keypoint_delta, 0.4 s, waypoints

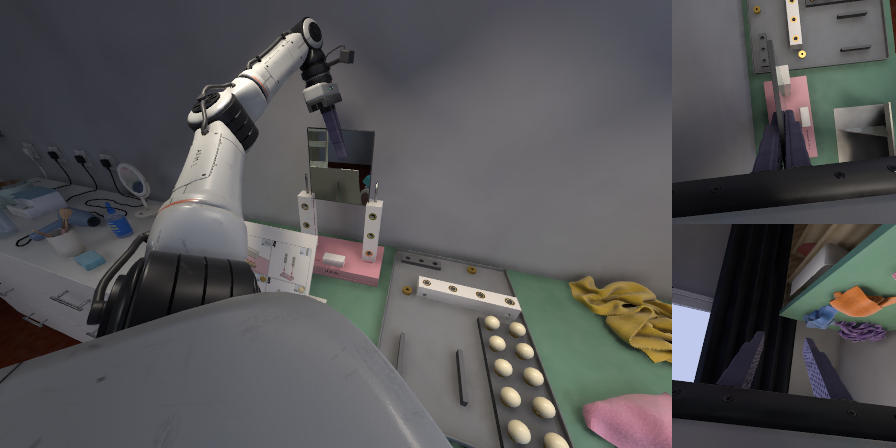R 545 333 -177, 87 50 -2, 2 0 100, 56. L 17 181 627, 33 94 -10, -28 0 -96, 5. Base. Head 65 33. Camera 567, 0 55 84, 100 0 0

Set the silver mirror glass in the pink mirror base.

R500500500 L500640498502500506499499497 B500500500 E499500
